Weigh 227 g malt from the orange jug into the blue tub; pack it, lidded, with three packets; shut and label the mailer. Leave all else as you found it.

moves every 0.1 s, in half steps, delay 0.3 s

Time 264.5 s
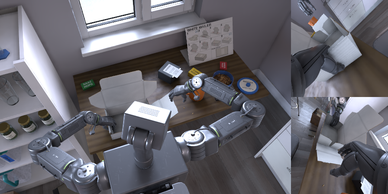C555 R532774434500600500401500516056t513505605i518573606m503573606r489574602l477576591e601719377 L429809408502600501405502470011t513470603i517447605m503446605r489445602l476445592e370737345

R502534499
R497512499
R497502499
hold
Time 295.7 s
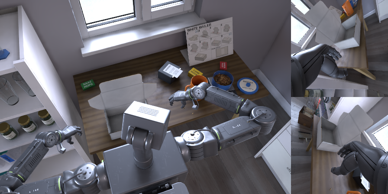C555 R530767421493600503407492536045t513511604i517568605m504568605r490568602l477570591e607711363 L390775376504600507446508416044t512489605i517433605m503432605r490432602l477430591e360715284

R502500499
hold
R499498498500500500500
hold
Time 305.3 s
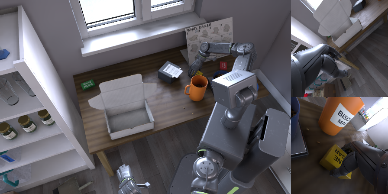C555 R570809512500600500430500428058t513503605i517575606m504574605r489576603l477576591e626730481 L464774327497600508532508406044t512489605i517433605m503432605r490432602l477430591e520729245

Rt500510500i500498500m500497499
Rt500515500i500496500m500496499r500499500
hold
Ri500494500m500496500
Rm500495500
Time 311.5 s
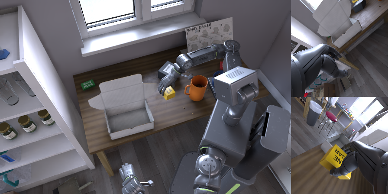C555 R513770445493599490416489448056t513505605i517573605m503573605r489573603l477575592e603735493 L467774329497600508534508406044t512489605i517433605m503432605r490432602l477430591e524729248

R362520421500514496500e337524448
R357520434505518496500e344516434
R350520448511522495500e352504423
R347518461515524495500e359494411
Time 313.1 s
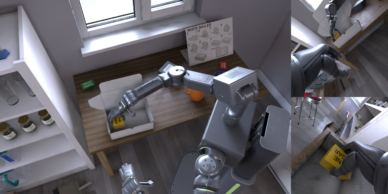C555 R442798414500600500403500475056t513505605i517573605m504573606r490572602l477575592e530749457 L467774329497600508534509406044t512489605i517433605m503432605r490432602l477430591e524729248

R503522501
R503510501
Rt501512499i501495500r500497500
hold
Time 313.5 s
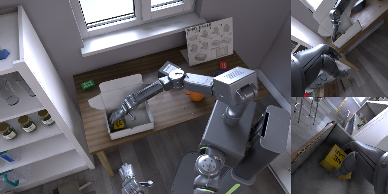C555 R442807415500600500403500475056t513505605i517573605m504573606r490572602l477575592e531754455 L467774329497600508534509406044t512489605i517433605m503432605r490432602l477430591e524729248

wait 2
Rt500506500i500497500m500498500r500499500
Rt499500500i499500500m499500500r500501500
Rt500499500i500501500m500501500l500501500
Rt500499500i500502500m500502500r500502500l500502499
Rt500498500i500502500m501502500r500502500l500503499
Rt500497500i500503500m500503500r500503500l500503499
Rt500493500i500506500m500507500r500508500l500507497
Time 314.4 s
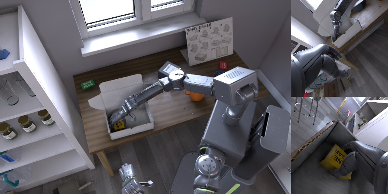C555 R442809415500600500403500475059t513503604i517574605m503574606r490573602l476576592e531755455 L467774329497600508534509406044t512489605i517433605m503432605r490432602l477430591e524729248

Rt500495500i500506500
hold
Rm500503499
Rm499503499
hold
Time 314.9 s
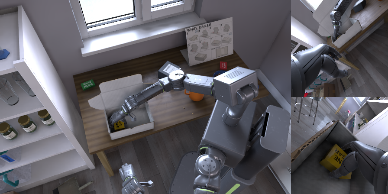C555 R442809415500600500403500475070t513497604i518580606m504579606r490581602l477581589e531755455 L467774329497600508534509406044t512489605i517433605m503432605r490432602l477430591e524729248

hold
Rm500502499l500501500
R503482501e497486503
R503452501m500501500e495474509
R504414498e494454516
R504380498m500499501e492442517
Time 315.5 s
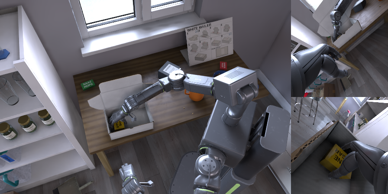C555 R442809415500600500403500475073t513496604i517582605m503583605r490582602l477582589e531755455 L467774329497600508534509406044t512489605i517433605m503432605r490432602l477430591e524729248

R521370501500494500500e499438527
R548378509500484500500e523444549
R585410518502470499500m500499500
R619448528504456498500
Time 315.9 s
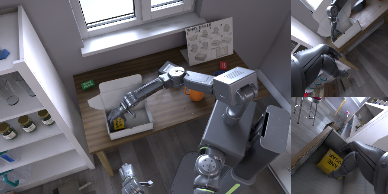C555 R442797414500600500403500475074t513496604i517582605m503584605r490582602l477582589e530748457 L467774329497600508534509406044t512489605i517433605m503432605r490432602l477430591e524729248

R642476535504450498500
R651490540502450499500
R652492546501456497500
R652492551500464496500
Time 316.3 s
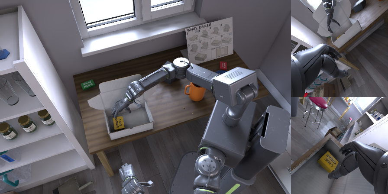C555 R454780417499600502408500462073t513496604i517582605m503582605r490582602l477583589e537741468 L467774329497600508534509406044t512489605i517433605m503432605r490432602l477430591e524729248

R648490557499474494500e624488564
R646486562498484492500e634480557
R641484571496494491500
R637482577495504489500
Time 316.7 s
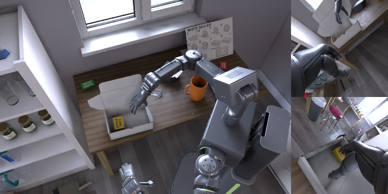C555 R479778424499600503421501439073t513496604i517582605m503582605r490582602l477583589e556742483 L467774329497600508534509406044t512489605i517433605m503432605r490432602l477430591e524729248

R634482583495514489500
R629482588494524487500
R625482594493534485500
R622482600493542485500
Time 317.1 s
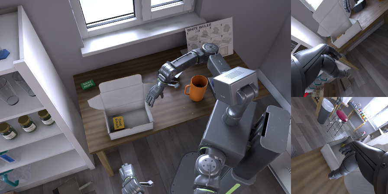C555 R503776436502600501425502434073t513496604i517582605m503582605r490582602l477583589e581738492 L467774329497600508534509406044t512489605i517433605m503432605r490432602l477430591e524729248

R617482604493546485500
R616484607493550485500
R615488610493554485500
R613492611494556487500e622468430
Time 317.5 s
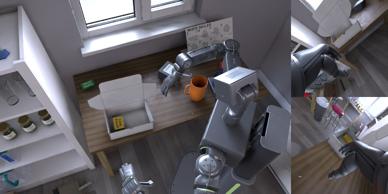C555 R524772452508600497414505449073t513496604i517582605m503582605r490582602l477583589e609733492 L467774329497600508534509406044t512489605i517433605m503432605r490432602l477430591e524729248

R614498612496556486500e608478428
R614502612497554488500e591482429
R614510612498552490500
R615516610501548493500
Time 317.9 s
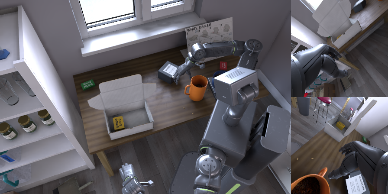C555 R543770470514598489403511476073t513496604i517582605m503582605r490582602l477583589e633726482 L467774329497600508534509406044t512489605i517433605m503432605r490432602l477430591e524729248

R618524606504542494500
R619530604505534496500
R619538599506526499500
R619544595509520500500e531512462
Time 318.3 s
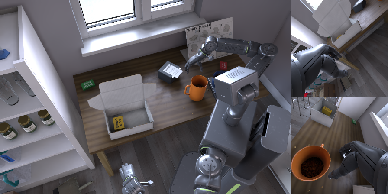C555 R562771489514597483401516506073t513496604i517582605m503582605r490582602l477583589e648723470 L467774329497600508534509406044t512489605i517433605m503432605r490432602l477430591e524729248

R622552591511514504500
R622558587513508505500
R622562582514502507500
R622568578514496507500
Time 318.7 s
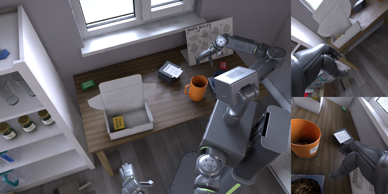C555 R582777506512598483404516524073t513496604i517582605m503582605r490582602l477583589e654722462 L467774329497600508534509406044t512489605i517433605m503432605r490432602l477430591e524729248

R622570573515490508500
R621572570516488510500
R607566560516488510500
R586554548514488507500
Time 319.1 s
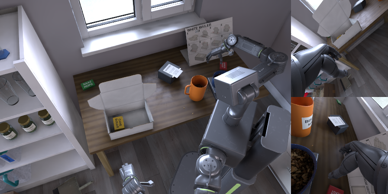C555 R602787520507599489404509527073t513496604i517582605m503582605r490582602l477583589e657728458 L467774329497600508534509406044t512489605i517433605m503432605r490432602l477430591e524729248

R559536532511492504500
R532520516
R514508507
hold
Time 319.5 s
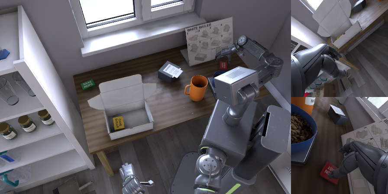C555 R620799531500600497402501520073t513496604i517582605m503582605r490582602l477583589e656737460 L468774329497600508534509406044t512489605i517433605m503432605r490432602l477430591e524729248

hold
hold
hold
hold
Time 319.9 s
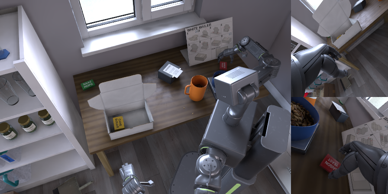C555 R624801534500600500402500518073t513496604i517582605m503582605r490582602l477583589e655740462 L467774329497600508534509406044t512489605i517433605m503432605r490432602l477430591e524729248

R500498500
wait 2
R500516500500498500500t500501500r500497500l500498501
R500534500t500506501i500497500m500499500l500497501
R497542499t500503500i500498500m500498500l499500500
R499540498t500503500i500499500m500499500l500499500
R499536498t500506500i500498500m500498500
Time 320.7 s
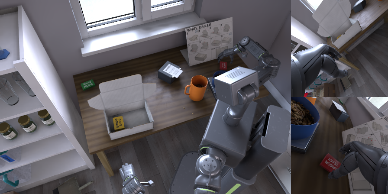C555 R624802534500600500402500518072t513497604i517582605m503582605r490581602l477582589e654740462 L467774329497600508534509406044t512489605i517433605m503432605r490432602l477430591e524729248

R499532498t499500500i500499500m500499500
Rt500505500i500497500m500498500
R500510500t500497500i501500500l500498501
hold
